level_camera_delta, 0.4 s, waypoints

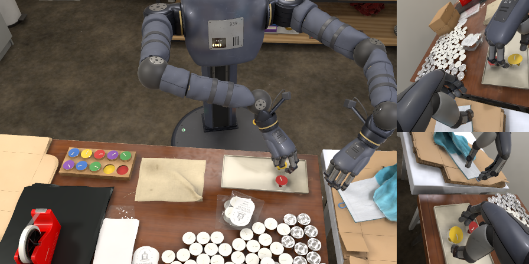R 208 994 727, 0 100 0, 62 0 -78, 48, tips 15 15 124, 24 78 126, 6 78 125, -10 40 66, -21 39 60. L 347 938 630, 0 100 0, 83 0 56, 36, tips 15 -21 124, 21 -73 125, 4 -73 125, -13 -73 121, -28 -75 109. Base. Camera 1032, -4 76 65, 100 5 0

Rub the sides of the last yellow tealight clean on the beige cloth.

R499515500500500500489t500505500i500493500m500495500r500500500l501500499 L500500500500500500491t500495500i500503500m500505500r500505500l500505500 B500500500
